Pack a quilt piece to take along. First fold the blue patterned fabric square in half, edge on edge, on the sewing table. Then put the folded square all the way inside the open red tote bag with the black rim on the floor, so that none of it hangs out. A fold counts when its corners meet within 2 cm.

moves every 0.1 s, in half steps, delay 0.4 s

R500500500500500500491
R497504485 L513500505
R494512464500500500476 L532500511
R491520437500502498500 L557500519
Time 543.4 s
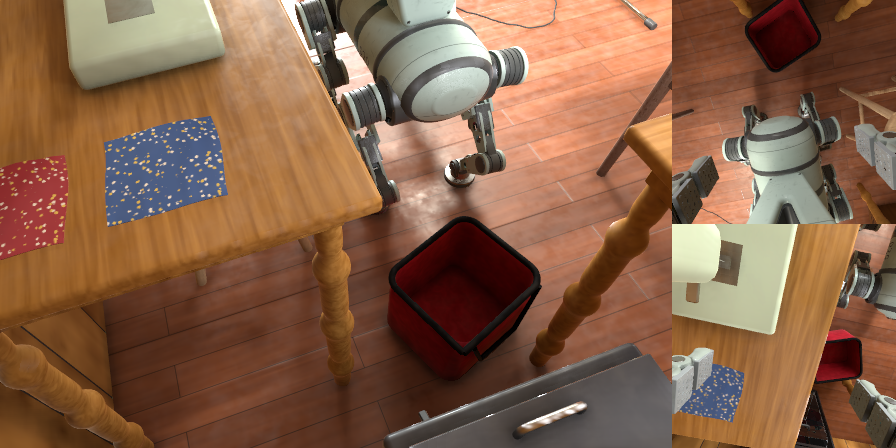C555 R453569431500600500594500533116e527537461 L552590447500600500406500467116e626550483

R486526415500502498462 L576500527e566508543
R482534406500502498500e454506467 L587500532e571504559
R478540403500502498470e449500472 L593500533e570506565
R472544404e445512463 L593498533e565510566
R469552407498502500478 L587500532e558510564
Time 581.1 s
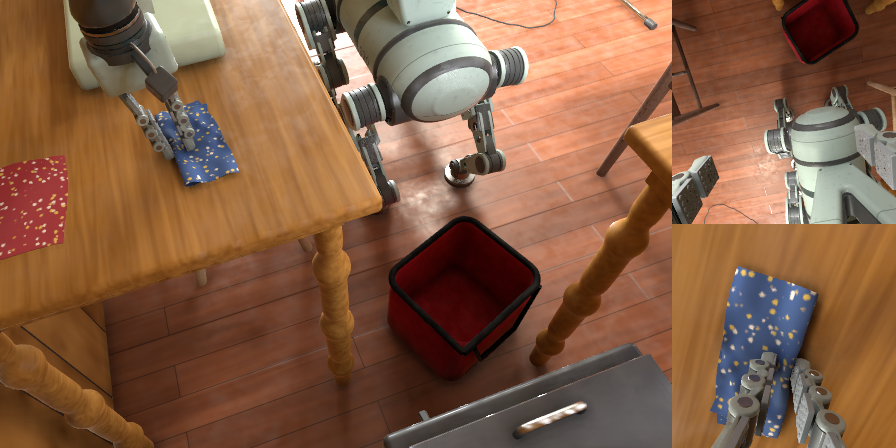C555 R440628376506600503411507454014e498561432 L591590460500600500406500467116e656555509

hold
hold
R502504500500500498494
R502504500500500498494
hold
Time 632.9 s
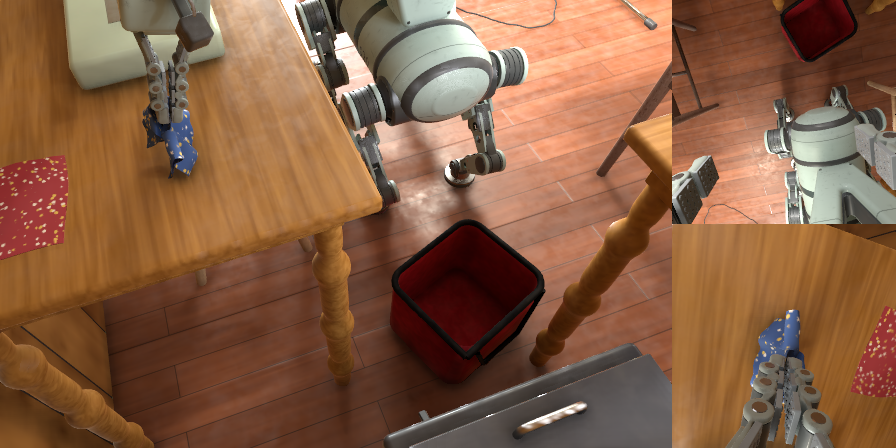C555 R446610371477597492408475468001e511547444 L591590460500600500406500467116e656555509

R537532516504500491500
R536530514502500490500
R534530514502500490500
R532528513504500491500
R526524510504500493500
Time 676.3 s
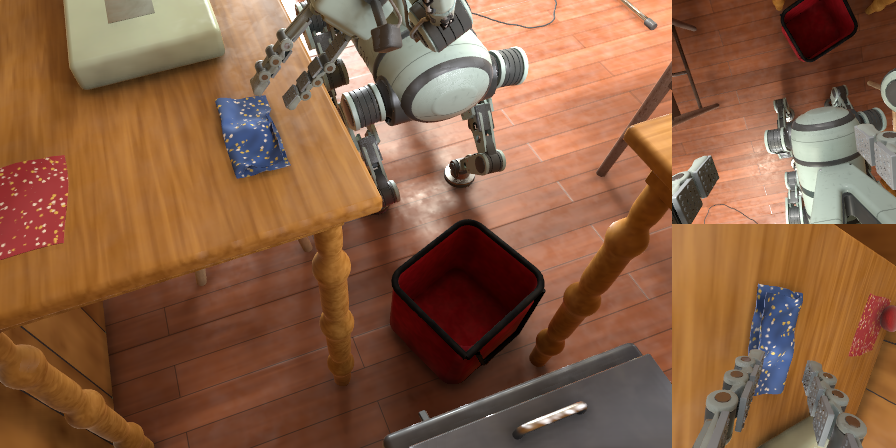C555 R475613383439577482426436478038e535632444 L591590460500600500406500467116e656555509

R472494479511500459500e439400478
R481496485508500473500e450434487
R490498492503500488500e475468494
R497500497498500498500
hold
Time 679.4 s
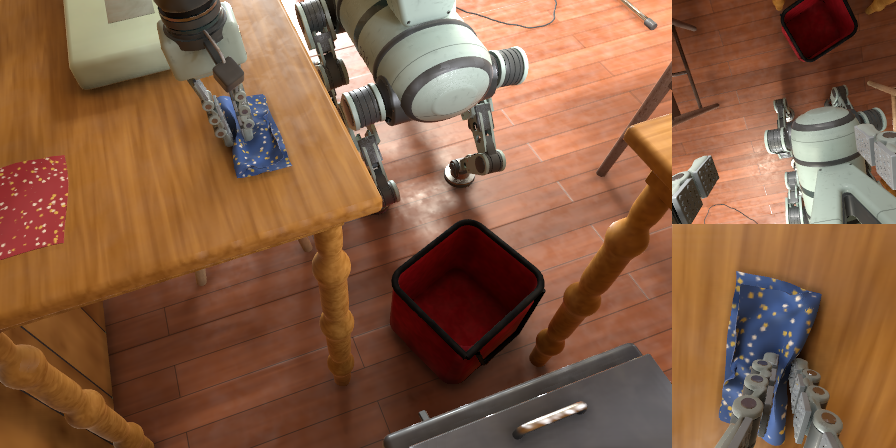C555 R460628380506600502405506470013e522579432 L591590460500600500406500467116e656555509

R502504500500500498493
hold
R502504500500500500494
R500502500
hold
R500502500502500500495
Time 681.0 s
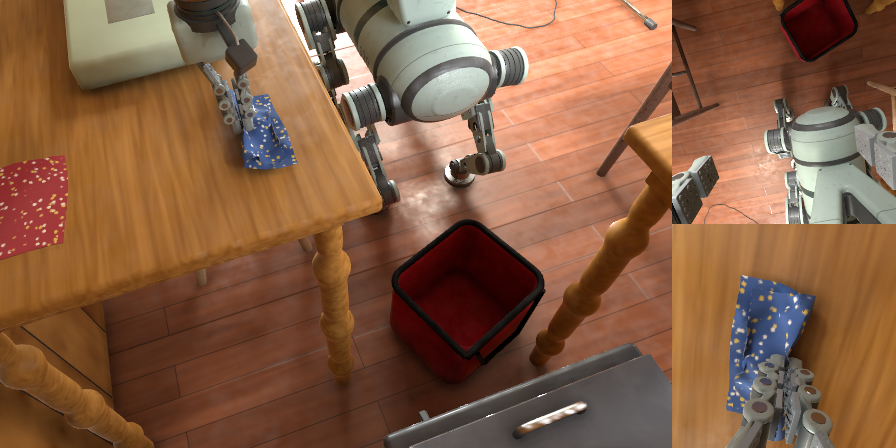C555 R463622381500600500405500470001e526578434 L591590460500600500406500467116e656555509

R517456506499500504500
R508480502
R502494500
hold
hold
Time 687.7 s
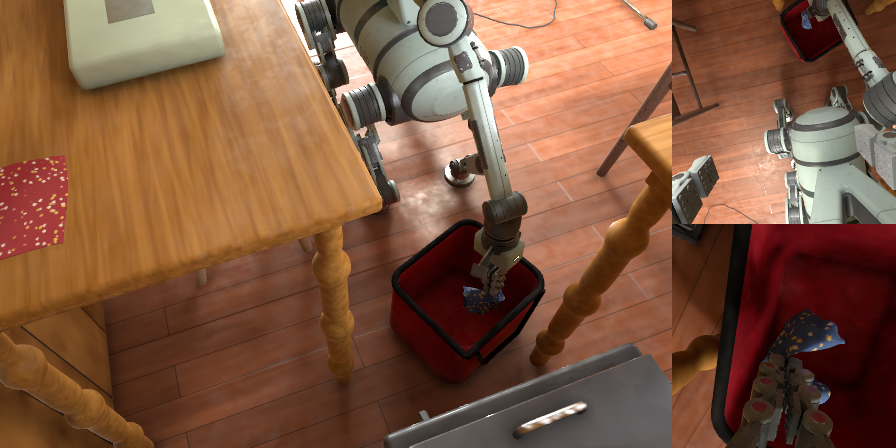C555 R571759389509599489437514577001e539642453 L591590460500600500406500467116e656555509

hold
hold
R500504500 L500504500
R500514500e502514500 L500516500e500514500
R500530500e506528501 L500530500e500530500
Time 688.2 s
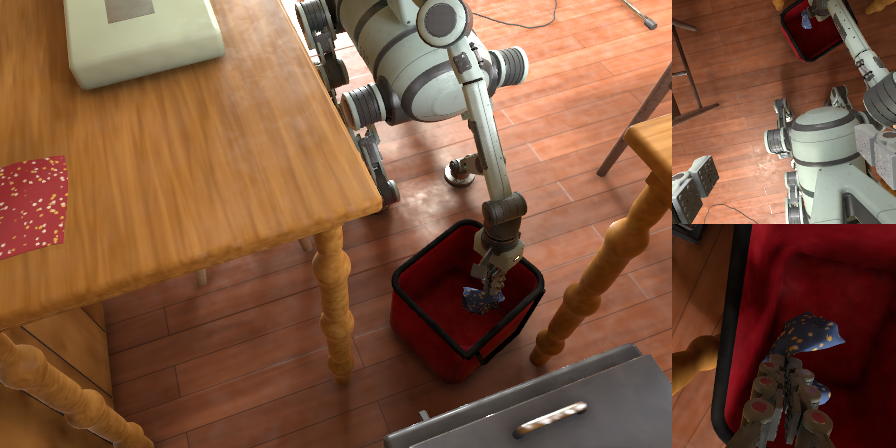C555 R571759389509599489437514577001e539642453 L591590460500600500406500467116e656555509

R500542500e500542500 L500540500e500542500
R500550500e484558499 L500548500e502544498
R500550500e482558498 L500550500e502544498
R500544500e494546499 L500544498e500542500
R500538498e502538500 L500538500e500540500
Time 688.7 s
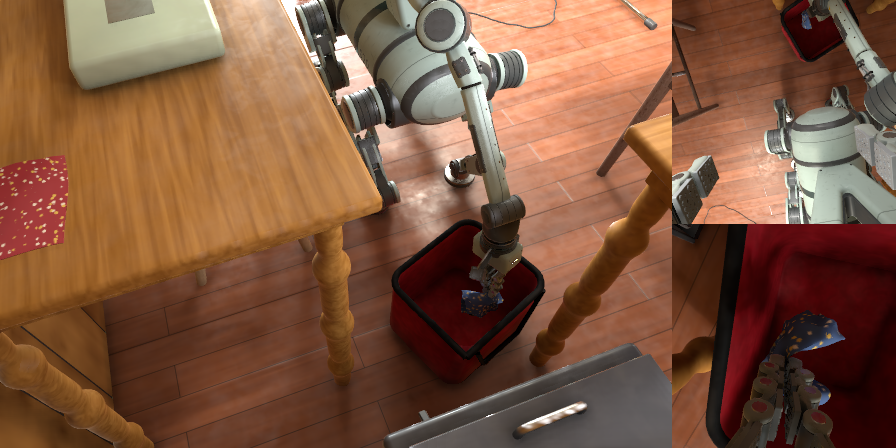C555 R571763389509599489437514577001e539646453 L591594460500600500406500467116e656558509

R500538498e502538500 L500536500e500538500
R500542500e500542500 L500540500e500540500
R500542500e500542500 L500542500e500542500
R500542500e500542500 L500542500e500542500
R500540500e502540500 L500540500e500542500
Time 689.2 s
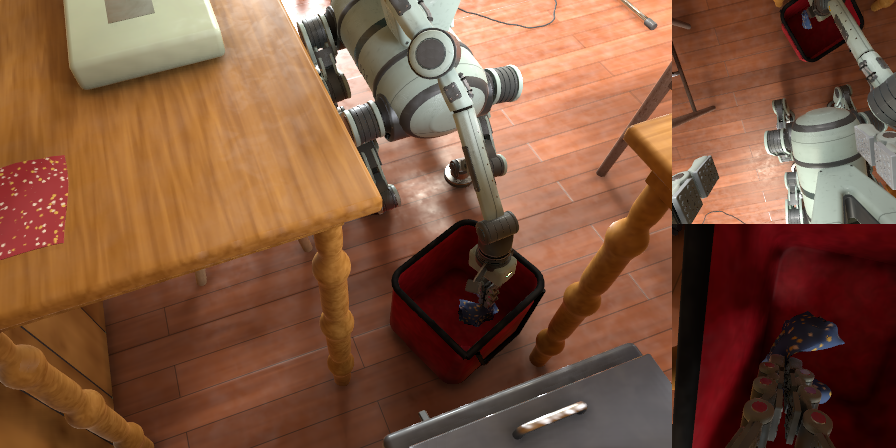C555 R571775389509599489437514577001e536659453 L591606460500600500406500467116e657570509

R500538500e506534499 L500538500e500540500
R500528500e522518501 L500528500e496534501
R500512500e518506502 L500514500e496520501
R500502500e506500501
hold
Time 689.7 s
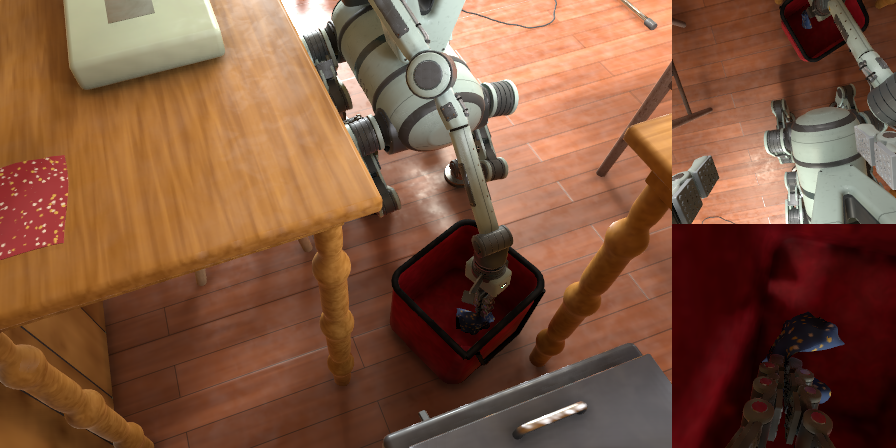C555 R571787389509599489437514577001e536671453 L591618460500600500406500467116e657582509

L500502500
hold
hold
hold
hold
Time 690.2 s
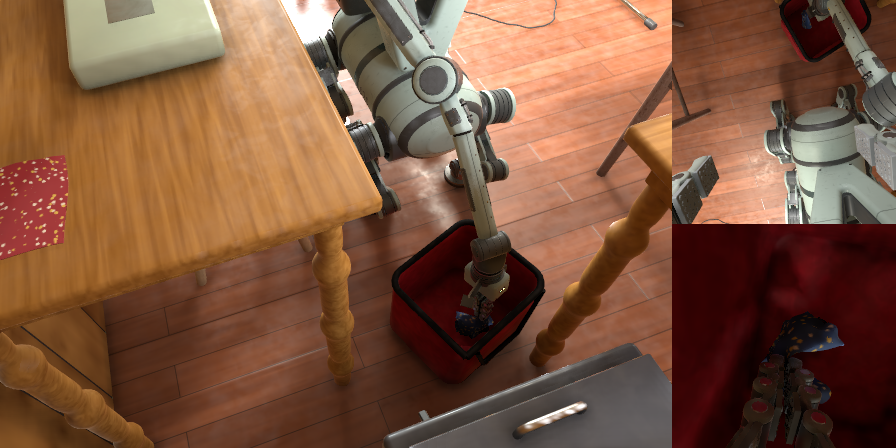C555 R571791389509599489437514576001e539673453 L591622460500600500406500467116e656587509

hold
hold
hold
hold
hold
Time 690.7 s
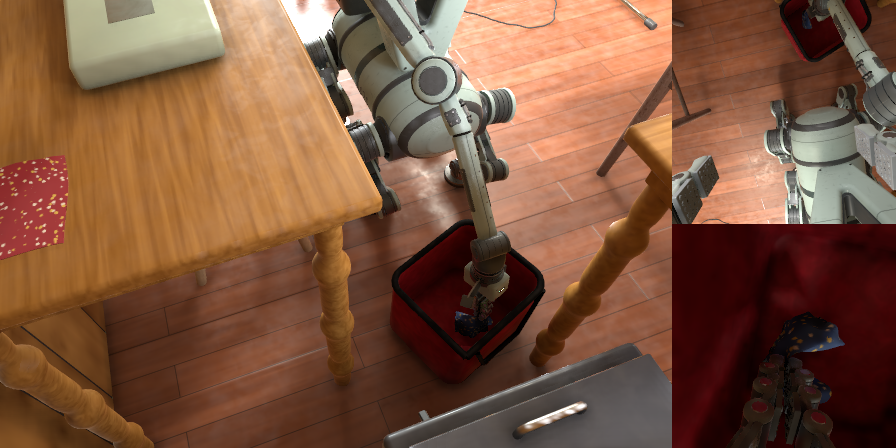C555 R571791389509599489437514577001e539673453 L591622460500600500406500467116e656587509

R489514512502500502500
R478528526503500503500
R474536533503500503500
R475536531503500503500
R472540533505500503500
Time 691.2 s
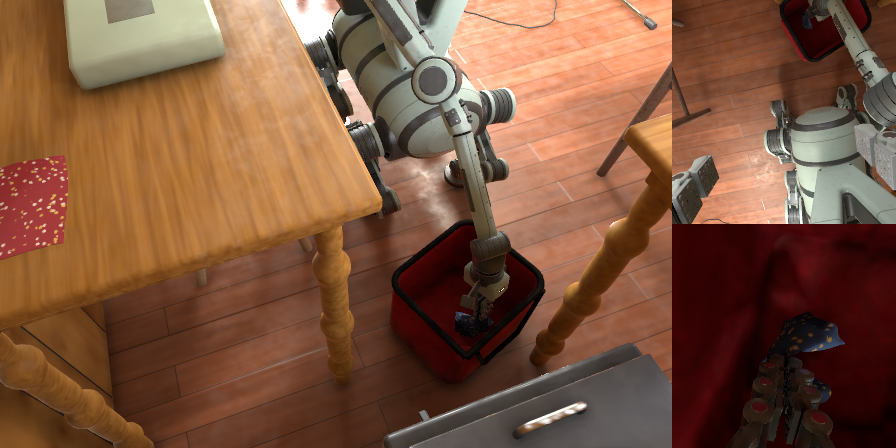C555 R571791389509599489437514577001e539673453 L591622460500600500406500467116e656587509

R473540531503500503500
R475540531503500503500
R477538530503500503500
R477536530503500503500
R479534528503500503500
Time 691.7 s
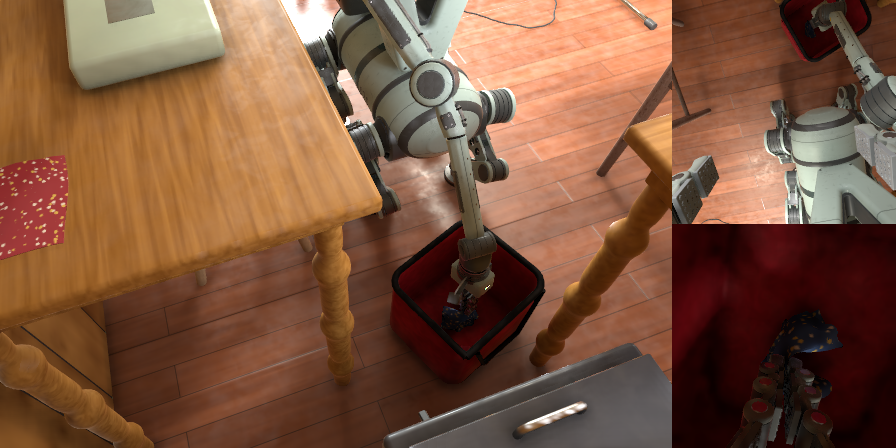C555 R564800397506600493437509577001e538678456 L591622460500600500406500467116e656587509

R480530524503500503500
R485526521
R492514510
hold
hold
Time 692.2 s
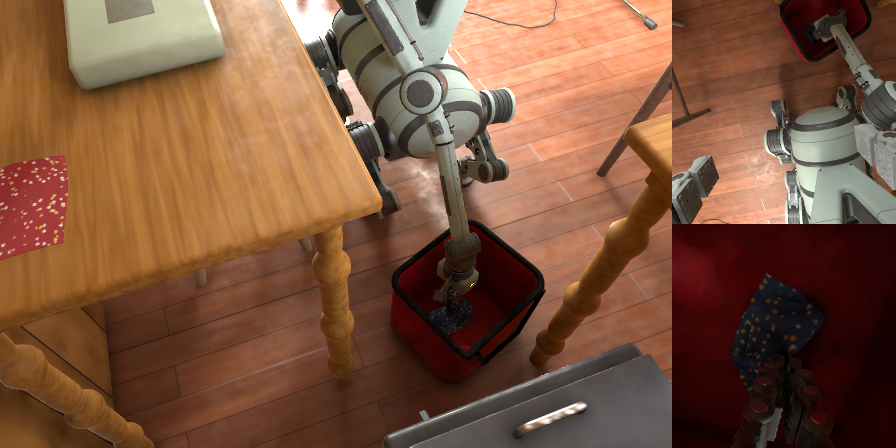C555 R558811405503600496436505577001e534685458 L591622460500600500406500467116e656587509

hold
R500500500500500502514
hold
hold
hold
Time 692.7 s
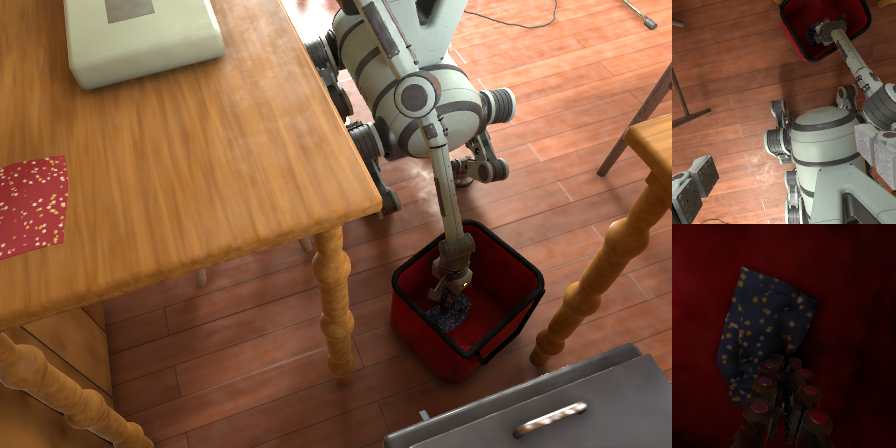C555 R556814408503600497436504577001e532687459 L591622460500600500406500467116e656587509

hold
hold
R500498500500500498514
R498492502
R497484503500500500512
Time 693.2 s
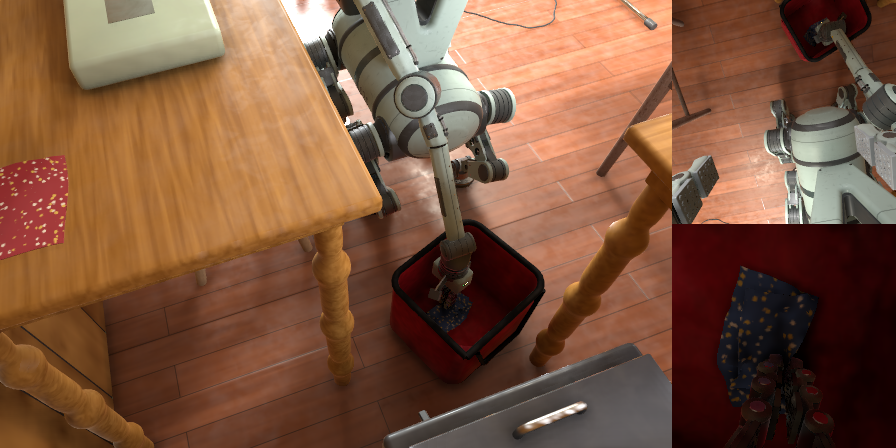C555 R556814408502600497436504577007e532687460 L591622460500600500406500467116e656587509

R498468500e541450489
R499454496500500502507e539430474
R504446482e527434469
R507444469502500500506
R506452462
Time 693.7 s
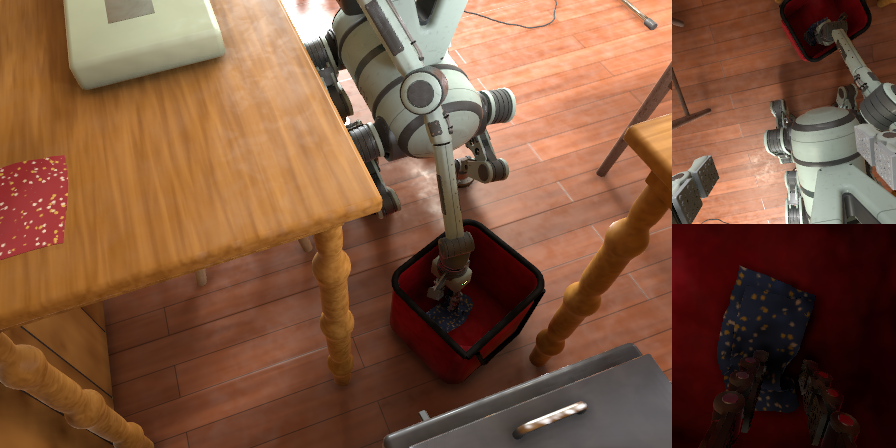C555 R555812408503600497436504577033e536684459 L591622460500600500406500467116e656587509

R505466470
R501484484
hold
hold
hold
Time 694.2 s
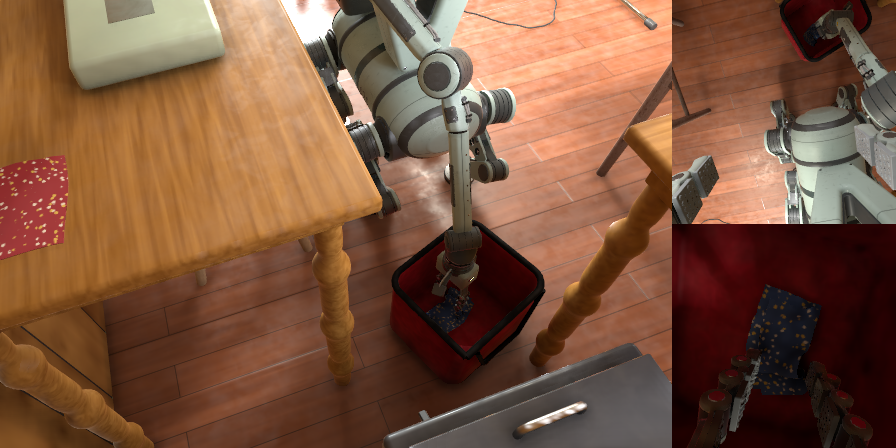C555 R556799403502600497436504577044e543668453 L591622460500600500406500467116e656587509

R500500500
R500496500 L500494500
R500486500e500486500 L500486500e500486500
R502474498e498476502 L500476500e502472500
R502466498e498468502 L500468500e502464500
R500462502e500460500 L500460500e500462500
R498452502e504448499 L500450500e498456500
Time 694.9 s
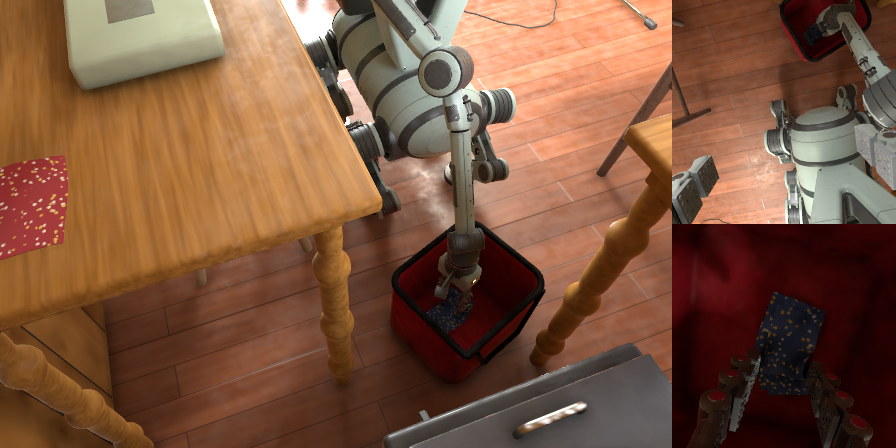C555 R556796401502600497436503577044e543667452 L591621460500600500406500467116e656586509

R500446500e507444497 L500446502e498454500
R500452500e504452499 L500454500e498456500
R500460500e500460500 L500460500e500460500
R500460500e500462500 L500460500e500460500
R500458500e500460500 L500458500e500458500
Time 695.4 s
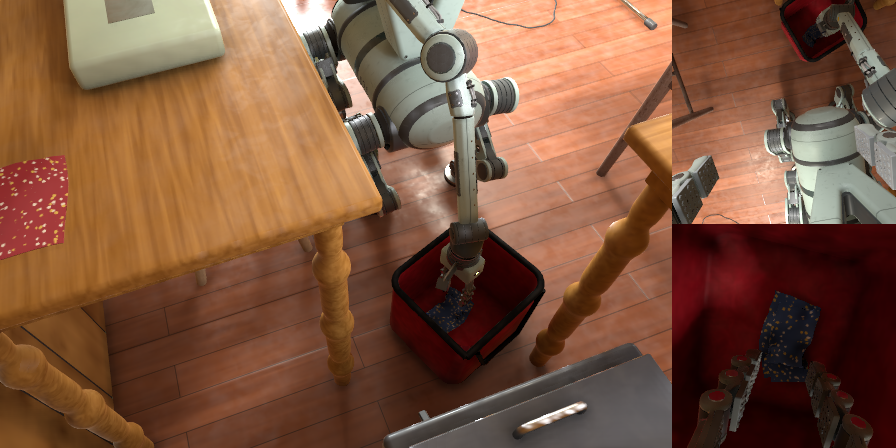C555 R557786400502600497437504577044e543657452 L591611460500600500406500467116e656576509

R500458500e500458500 L500458500e500458500
R500460498e498462500 L500462500e500460500
R498460500e500460500 L500460500e500460500
R498462500e498462500 L500462500e500460500
R500460500e500460500 L500460500e500460500
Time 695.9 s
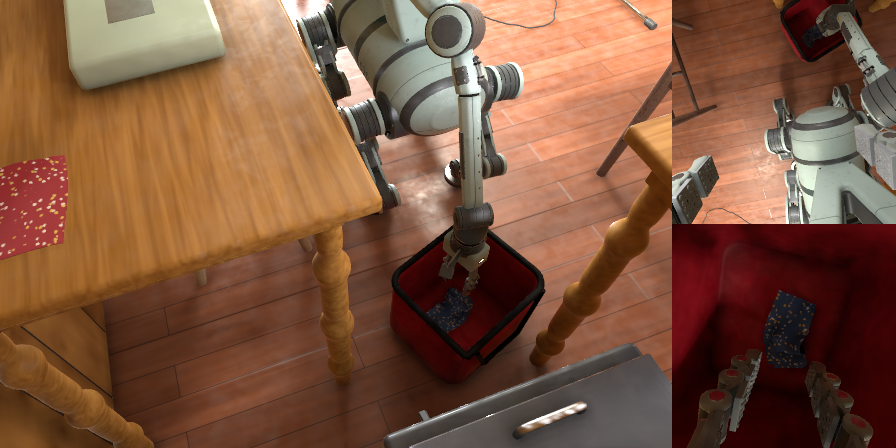C555 R557773401502600497436503577044e544644452 L591599460500600500406500467116e656565509

R500462500e500462500 L500462500e500460500
R502460500e500460500 L500460500e500460500
R500460500e500460500 L500460500e500460500
R500460500e500462500 L500460500e500460500
R500460500e500460500 L500460500e500460500
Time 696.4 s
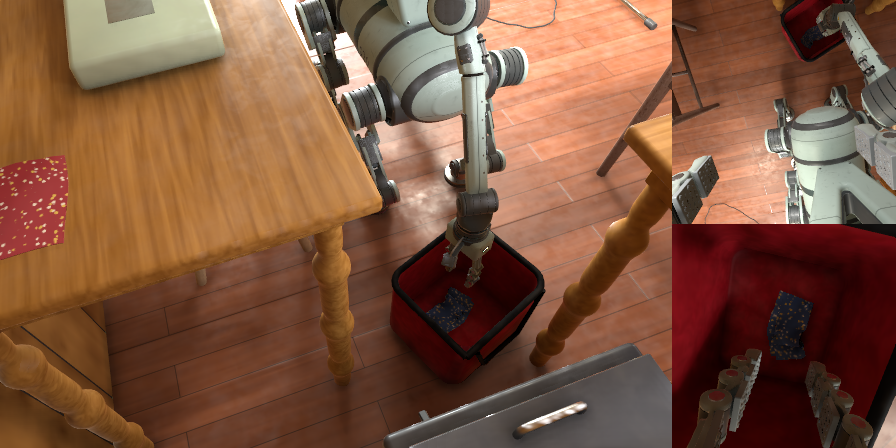C555 R557762400502600497437504577044e544633452 L591587460500600500406500467116e656553509

R500460500e500460500 L500460500e500460500
R500462500e498462500 L500462500e500460500
R500462500e498462500 L500462500e500460500
R500462500e498462500 L500462500e500460500
R500466500e496468501 L500466500e502462498
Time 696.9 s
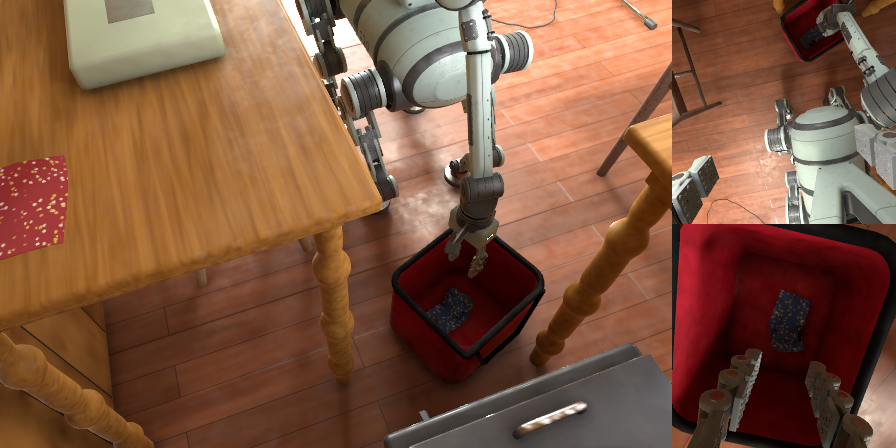C555 R557751400502600497436504577044e544622452 L591576460500600500406500467116e656542509

R500476500e493478503 L500476500e502468498
R498488502e496488501 L500486500e502480500
R500496502
hold
hold
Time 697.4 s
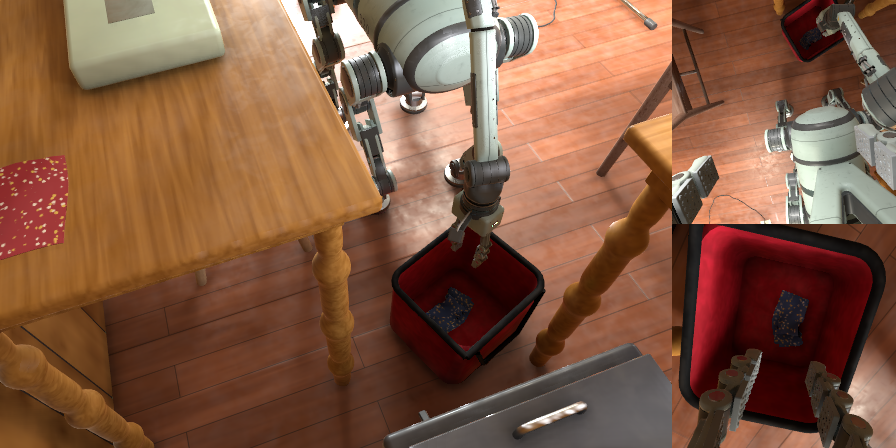C555 R557741400502600497436504577044e543612452 L591566460500600500406500467116e656531509

hold
hold
hold
hold
hold
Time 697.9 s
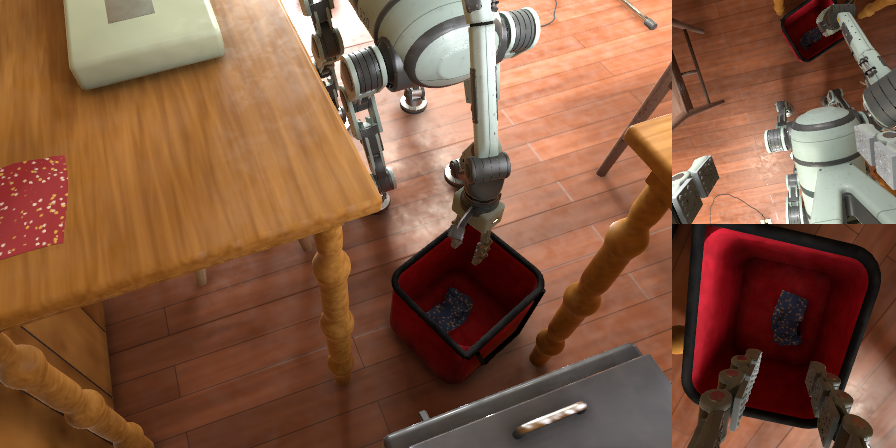C555 R557739401502600497436504577044e542610452 L591564460500600500406500467116e656529509

hold
hold
hold
hold
hold
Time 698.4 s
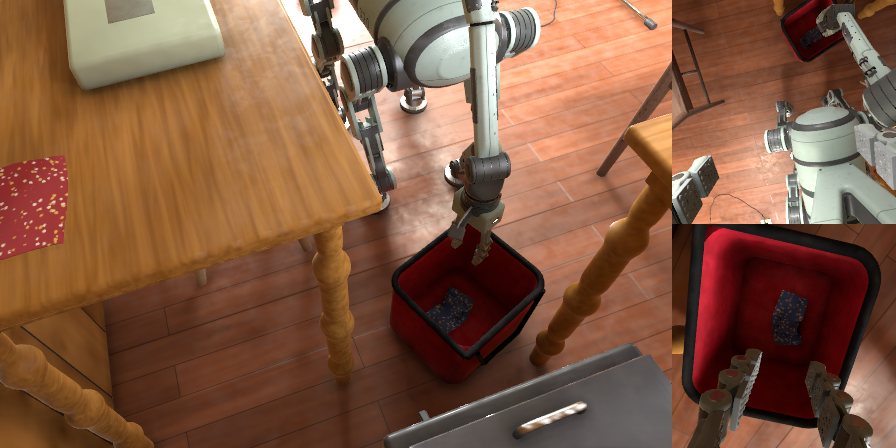C555 R557739401502600497436504577044e542610452 L591564460500600500406500467116e656529509

done
